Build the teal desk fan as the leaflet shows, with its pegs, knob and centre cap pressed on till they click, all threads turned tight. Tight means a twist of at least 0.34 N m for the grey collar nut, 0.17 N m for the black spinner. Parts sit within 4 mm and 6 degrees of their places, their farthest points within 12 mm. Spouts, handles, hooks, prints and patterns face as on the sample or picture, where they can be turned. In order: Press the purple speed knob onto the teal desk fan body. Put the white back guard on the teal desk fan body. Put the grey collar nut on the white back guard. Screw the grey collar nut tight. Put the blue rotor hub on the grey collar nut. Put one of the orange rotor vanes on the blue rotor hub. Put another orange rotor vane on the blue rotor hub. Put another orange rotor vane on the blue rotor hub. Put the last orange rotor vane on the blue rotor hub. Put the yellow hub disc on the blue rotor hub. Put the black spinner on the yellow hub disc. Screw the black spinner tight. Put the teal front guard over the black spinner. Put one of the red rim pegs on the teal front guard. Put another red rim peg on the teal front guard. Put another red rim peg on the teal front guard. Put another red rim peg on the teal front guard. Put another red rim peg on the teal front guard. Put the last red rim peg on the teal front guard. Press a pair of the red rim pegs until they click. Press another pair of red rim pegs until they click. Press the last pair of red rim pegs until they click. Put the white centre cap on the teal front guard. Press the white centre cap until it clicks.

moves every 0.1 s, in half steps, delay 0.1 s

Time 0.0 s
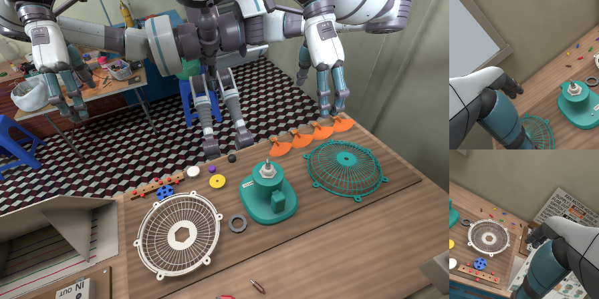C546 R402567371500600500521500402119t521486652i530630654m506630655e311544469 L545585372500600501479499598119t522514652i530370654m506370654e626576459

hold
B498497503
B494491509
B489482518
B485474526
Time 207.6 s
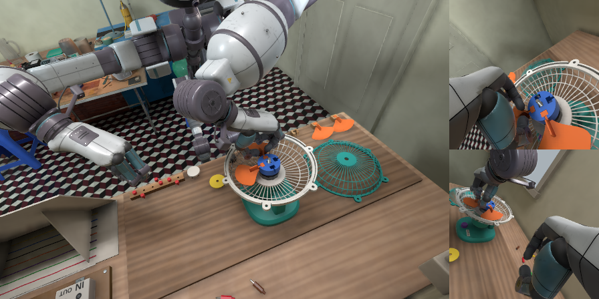C546 R434596325517598493588482457004t525541633i527576635m509554593e318575409 L510615353504600506409506460004t524460633i526424636m509446588e544540431

L500494500m500499504
L500484500
L500470500
L500460500e493478509
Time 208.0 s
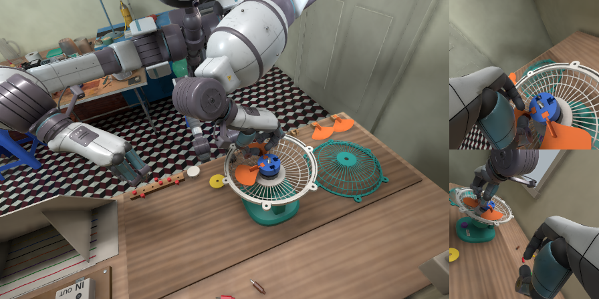C546 R434596325517598493588482457004t525541633i527576635m509554593e318575409 L510613353504600506409506460004t524460633i526424636m509445593e544539431

L500456500
L500458500
L500470500
hold
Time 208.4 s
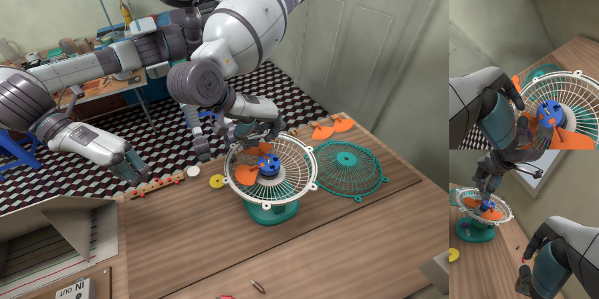C546 R434596325517598493588482457004t525541633i527576635m509554593e318575409 L510605354504600505409506460004t524460633i526424636m509445593e542535433

L500498500
hold
hold
L513500511500518500500i500499500e520484518
L527500525500536500500e546472539
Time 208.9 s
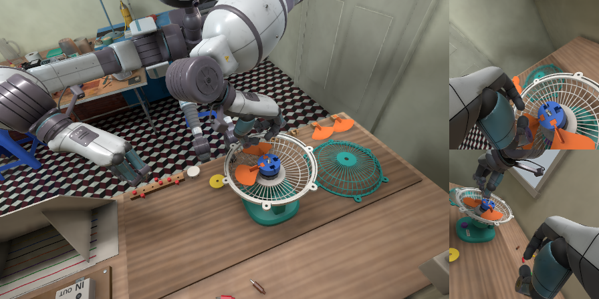C546 R434596325517598493588482457004t525541633i527576635m509554593e318575409 L510604354504600505409506460004t524460633i526424636m509445593e542534433

L542498541498552500500
L547500547500562502500
L549504548500566502500
L549512546500568502500e601490584
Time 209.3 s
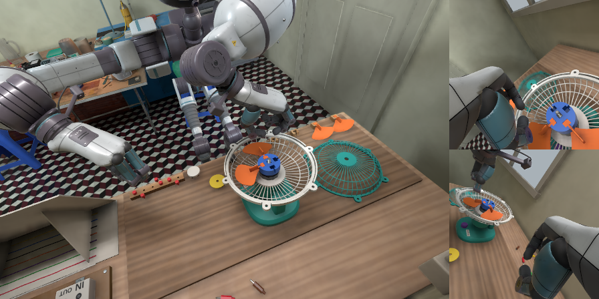C546 R434596325517598493588482457004t525541633i527576635m509554593e318575409 L517604360505600504401505491005t524460633i526424636m509445593e555529443

L547518545500568502500e612516583
L545522545500568502500e624550580
L546530543502566504500e635590575
L548534541502566504500e632610579
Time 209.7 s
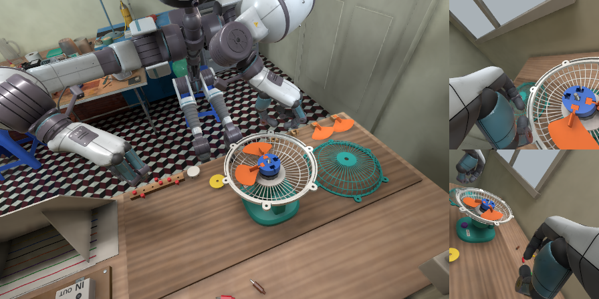C546 R433596325517598493588482457004t525541633i527576635m509554593e318575409 L526607369506600501407505537005t524460633i526424636m509445593e577532459

L548534541500566504500e623620586
L548534543500568502500e608608598
L546534543500568502500
L546534543502566502500
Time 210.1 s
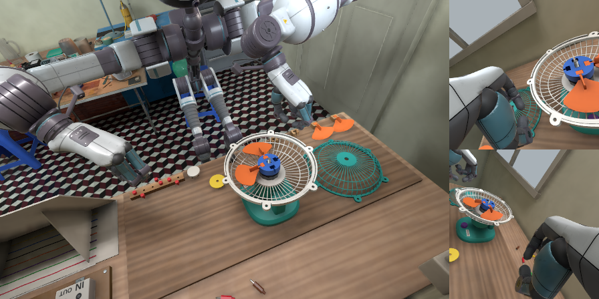C546 R434596325517598493588482457004t525541633i527576635m509554593e318575409 L536614377504600499434503575005t524460633i526423636m509445593e601554476

L546534543502566504500
L548534541502568504500
L550536542502568504500e545556622
L548536541502568504500e532548610
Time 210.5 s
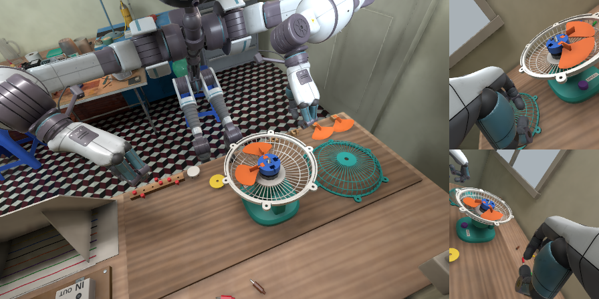C546 R434596325517598493588482457004t525541633i527576635m509554593e318575409 L544620386503600499475502597005t524460633i526424636m509445593e614567498

L546534541502566504500
L546534541502566504500
L546534539502568502500
L548536539504568502500
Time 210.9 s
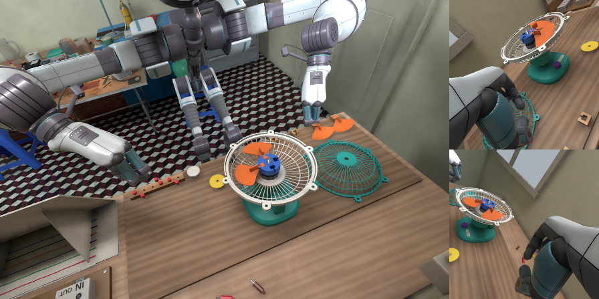C546 R434596325517598493588482457004t525541633i527576635m509554593e318575409 L553627395502600498522502598005t524460633i526423636m509445593e620577518

L546534539504568502500e502526536
L546534539504568502500e503520525
L546534539504568502500
L546536539506566503500
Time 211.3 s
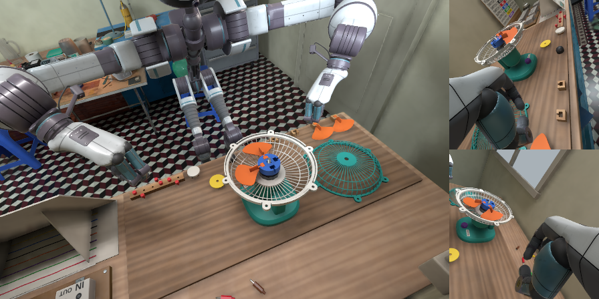C546 R434596325517598493588482457004t525541633i527576635m509554593e318575409 L563634403501600497564501577005t524460633i526423636m509445593e621583528

L544540539506564503500
L538544534506558501500
L524546523504538500500e500508484
L509544509504518500500
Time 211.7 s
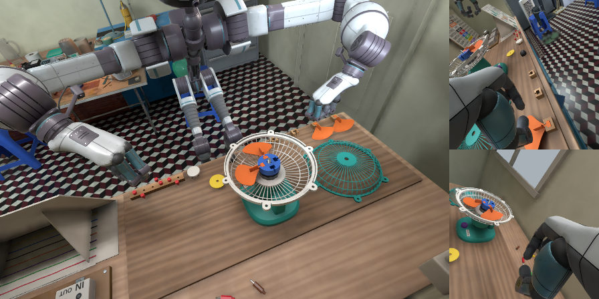C546 R434596325517598493588482457004t525541633i527576635m509554593e318575409 L571642411500600498591501542005t524460633i526423636m509445593e621587528

L500528500
hold
L500502498
hold
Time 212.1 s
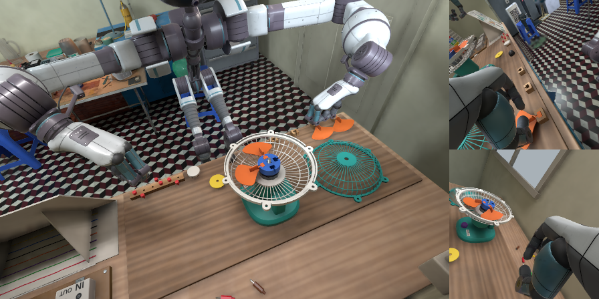C546 R434596325517598493588482457004t525541633i527576635m509554593e318574409 L572648412499600499594501535005t524460633i526423636m509445593e621588526

hold
L500510500
L498522500
L498530500
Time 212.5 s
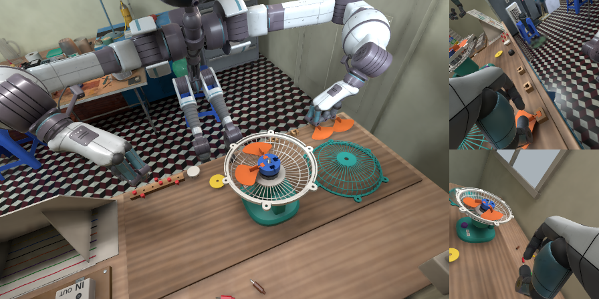C546 R434596325517598493588482457004t525541633i527576635m509554593e318574409 L572649412500600500594500535005t524460633i526423636m509445593e621588526

L500530500
L500528500
L500524500
L500512500
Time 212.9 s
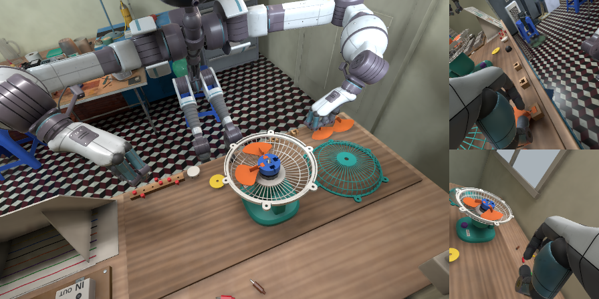C546 R434596325517598493588482457004t525541633i527576635m509554593e318574409 L572655412500600500594500535005t524460633i526423636m509445593e621590526

hold
L500500500
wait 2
Lt500497500i500504500
Lt500495500i500505500
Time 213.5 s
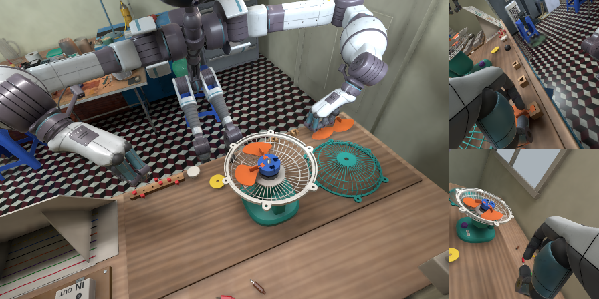C546 R434596325517598493588482457004t525541633i527576635m509554593e318574409 L572656412500600500594500535005t524460633i526424636m509445593e621591526

Li500505500
Li501505500
Lt500497501i501505500
Lt500497500i501505500
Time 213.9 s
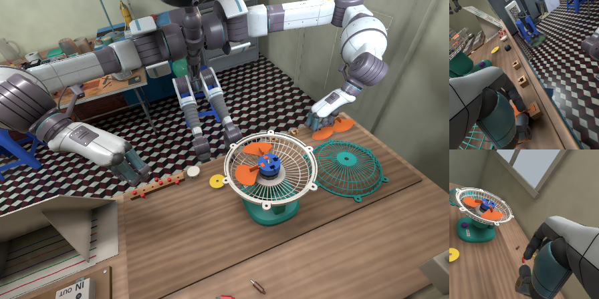C546 R434596325517598493588482457004t525541633i527576635m509554593e318574409 L572656412500600500594500535000t524455633i527430636m509445593e621591526

Lt500501500i500504500
Lt501498498i501503498m500500499
Lt501494497i501506496m500501496
Lt502491495i502508494
